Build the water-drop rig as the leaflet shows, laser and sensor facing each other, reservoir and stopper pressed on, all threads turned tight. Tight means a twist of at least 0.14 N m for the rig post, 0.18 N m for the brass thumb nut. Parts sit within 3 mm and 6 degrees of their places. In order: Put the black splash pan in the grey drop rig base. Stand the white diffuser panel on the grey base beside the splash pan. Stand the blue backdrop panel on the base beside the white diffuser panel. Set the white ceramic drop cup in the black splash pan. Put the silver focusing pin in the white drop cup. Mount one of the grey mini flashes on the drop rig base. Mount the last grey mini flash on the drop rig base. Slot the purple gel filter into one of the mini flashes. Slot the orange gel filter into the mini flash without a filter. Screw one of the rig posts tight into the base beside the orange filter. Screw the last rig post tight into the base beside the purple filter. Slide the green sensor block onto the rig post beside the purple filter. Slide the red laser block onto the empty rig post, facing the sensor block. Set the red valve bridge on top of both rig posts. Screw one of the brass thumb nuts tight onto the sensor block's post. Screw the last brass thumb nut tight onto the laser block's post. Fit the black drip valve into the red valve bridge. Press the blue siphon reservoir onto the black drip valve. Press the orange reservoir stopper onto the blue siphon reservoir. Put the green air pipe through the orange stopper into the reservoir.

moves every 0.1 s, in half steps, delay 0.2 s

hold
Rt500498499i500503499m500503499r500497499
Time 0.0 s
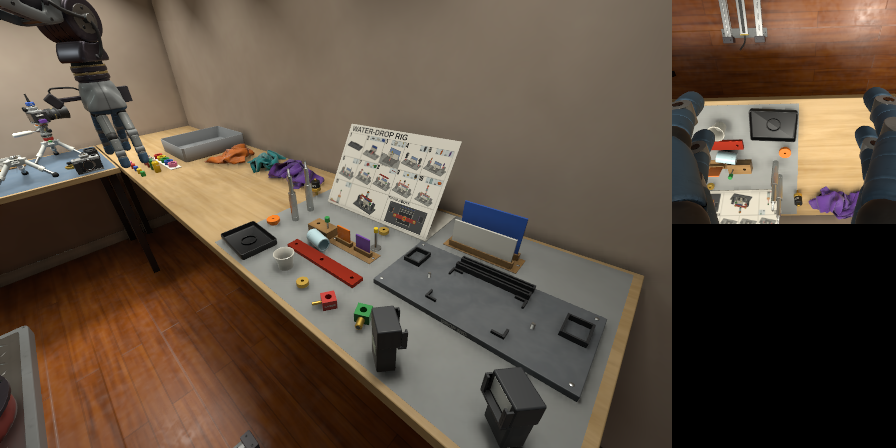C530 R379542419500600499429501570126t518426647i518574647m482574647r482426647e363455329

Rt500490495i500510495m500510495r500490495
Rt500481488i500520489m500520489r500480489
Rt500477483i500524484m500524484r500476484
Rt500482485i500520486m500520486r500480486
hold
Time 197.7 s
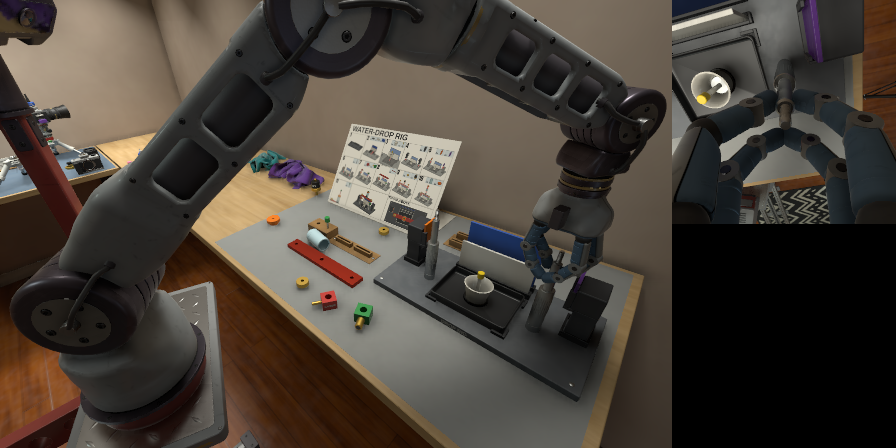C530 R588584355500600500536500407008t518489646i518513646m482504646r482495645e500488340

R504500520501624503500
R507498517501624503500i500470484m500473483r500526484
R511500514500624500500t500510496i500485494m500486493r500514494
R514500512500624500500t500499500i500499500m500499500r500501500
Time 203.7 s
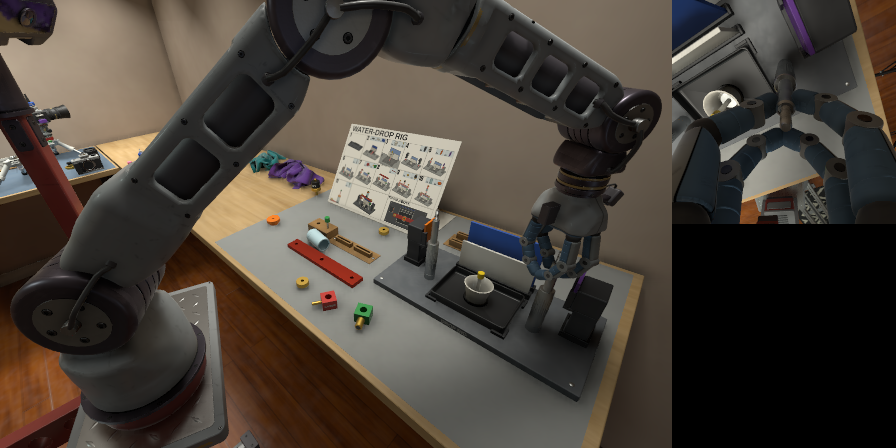C530 R588584356500600500531500405007t516490645i518513646m482503645r482495645e501488340

Rt501520490i500470484m500472482r500528483
R496496498t500499500i500499500m500499500r500501500
Ri500500501m500501500r500499500
Ri500501500
Rt500501499
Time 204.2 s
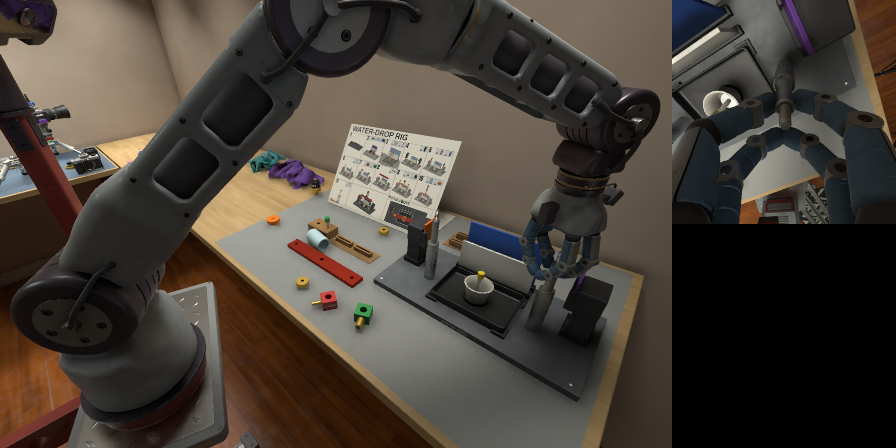C530 R588584355500600500531500405011t516487646i518514647m482505647r482492647e500487340

Rt500500499i500501499m500500499r500500499
Rt500496499i500504499m500504499r500496499
Rt501490500i500509499m500512500r500488500
Rt502489501i500509500m500515501r500488501
Rt502494501i500505500
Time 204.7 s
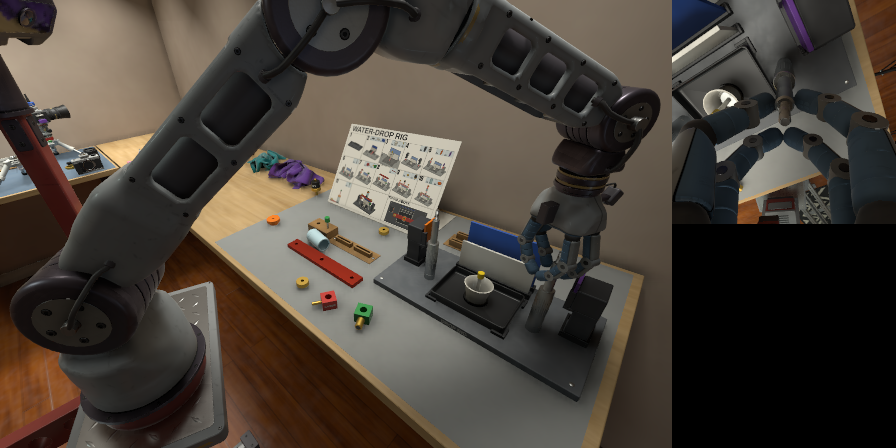C530 R588584355500600500531500405020t517483645i518519646m482509645r482488645e500487340

Rt501499501i500500501
R500482500t500502500r500498500
R500456500t500502500i500498500
R500430500t500501500
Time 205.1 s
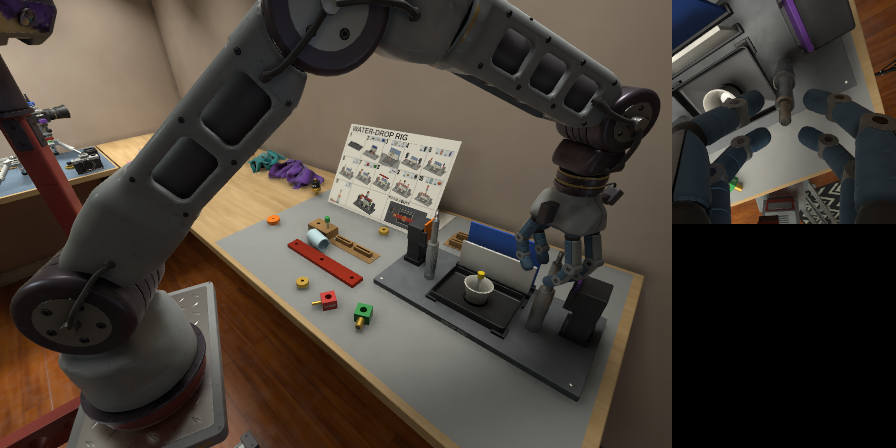C530 R588583355500600500531500405030t518477646i518523647m482521647r482479647e500487340

R498416499t500499500m500501500r500498500
R473430504500492500500t500496500i500504500m500505500r500495500
R435468510500480500500t500492500i500508500m500508500r500492500
R403510514500468500500t500492500i500509500m500509500r500491500
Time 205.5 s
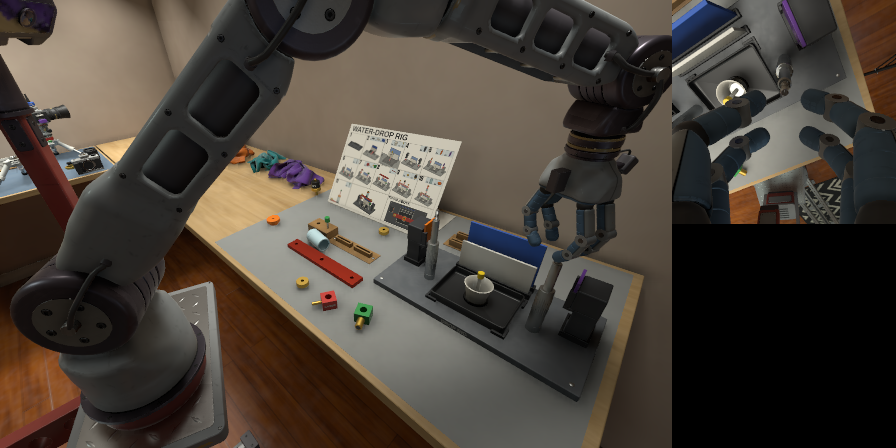C530 R586568356501600500533500406029t518477646i518522646m482522647r482478647e495482339

R393540513499464502500r500494500
R387556515499464502500
R387560515500464500500
R386560514500464500500
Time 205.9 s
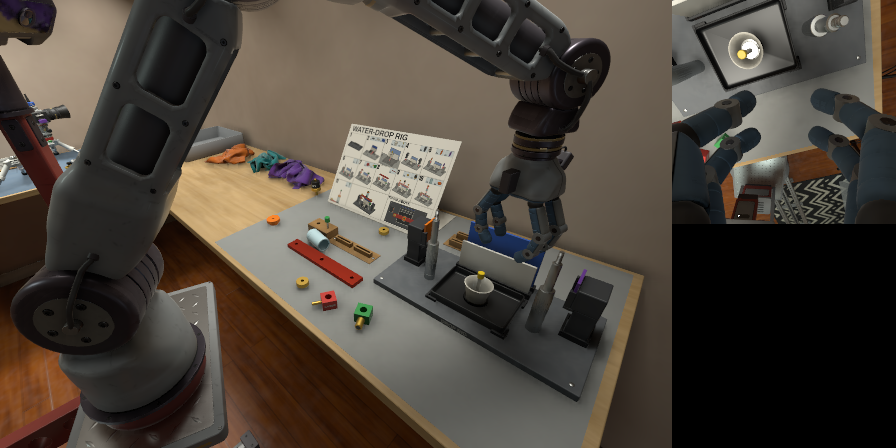C530 R565574359500600500555500416045t518469646i518531646m482531647r482470647e481470339

R386562514499464502500
R386560517499462502500
R387560515500462500500
R387560515500464500500
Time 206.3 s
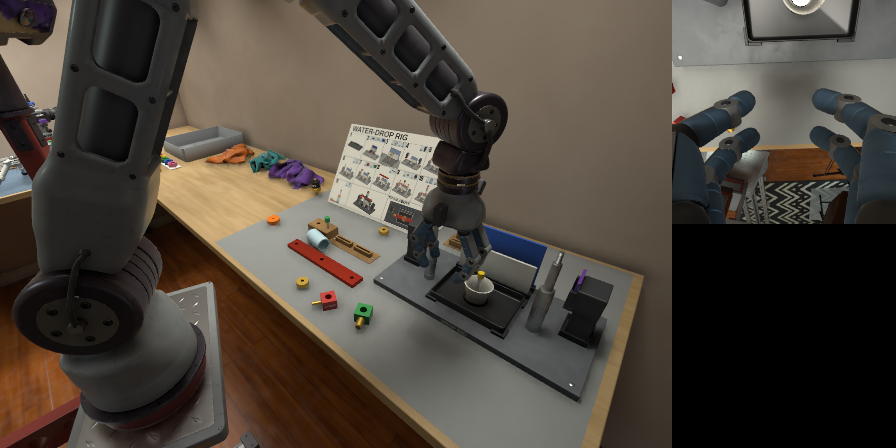C530 R540586362500600500575500434046t518469646i518531646m482531647r482469647e469464340

R387560515500464500500
R394568516501466503500
R402576513501468503500
R431576508499478502500
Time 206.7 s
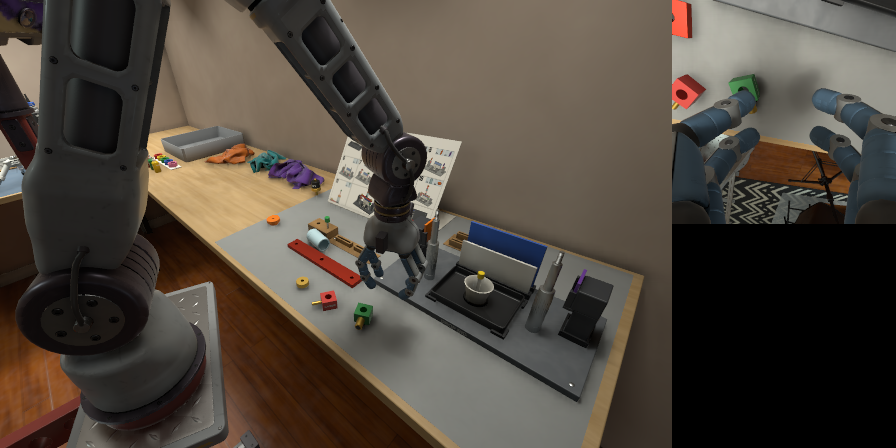C530 R517599365501600500590499456046t518469646i518531646m482531647r482469647e463461343

R469564504500490500500
R495544502
R500520500
R501506498
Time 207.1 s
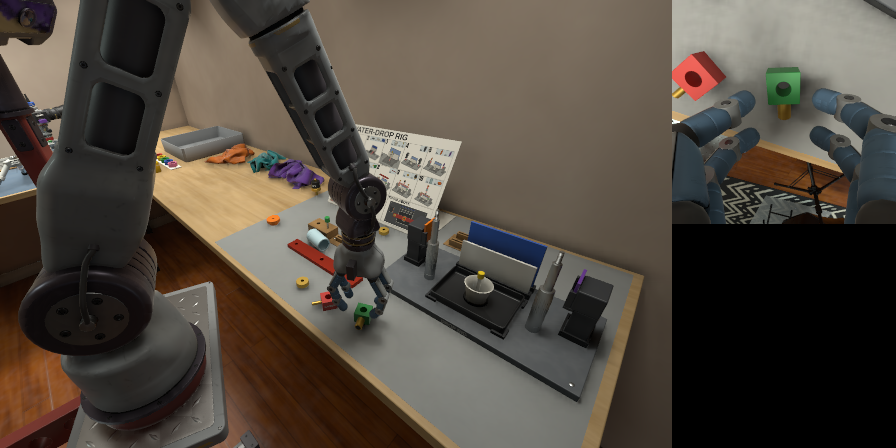C530 R508613366500600500594500466046t518469646i518531646m482531647r482469647e469465348

hold
hold
R499502502
R500514504
R500530504
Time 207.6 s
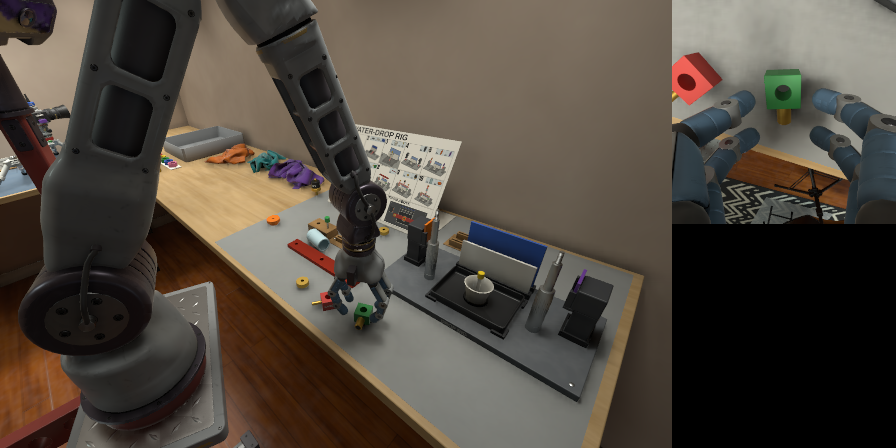C530 R508614366500600500594500465046t518469646i518531646m482531647r482469647e470466348

R501536503
R499534502t500501500i500499500m500498500r500502500
R500524500t500505500i500495500m500494500r500505500
R500514500t500508500i500492500m500491500r500509500
